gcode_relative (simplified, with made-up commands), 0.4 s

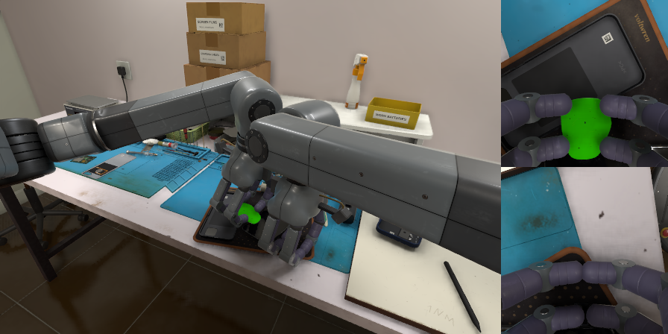R 549 183 1, 0 0 -100, -99 -12 0, 0, tips 22 -9 155, 22 7 155, -22 11 154, -22 -10 154. L 546 327 15, -1 12 -99, 99 10 0, 24, tips 22 22 155, 22 -21 155, -22 -23 156, -22 24 156. Camera 219 -45 422, 59 63 -50, 73 -68 1

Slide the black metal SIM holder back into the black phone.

T1 G91 G1 X0.4 Y-2.4 Z3.6 A-1.2 B-0.2 C0.5 S2.5
T1 M100 (thumb) 0.0 -7.3 1.2
T1 M100 (index) 0.0 10.9 2.1
T1 M100 (middle) 0.0 5.8 1.2
T1 M100 (ring) 0.0 -5.4 1.2
T2 G91 G1 X0.0 Y0.0 Z0.0 A0.0 B0.0 C0.0 S8.8
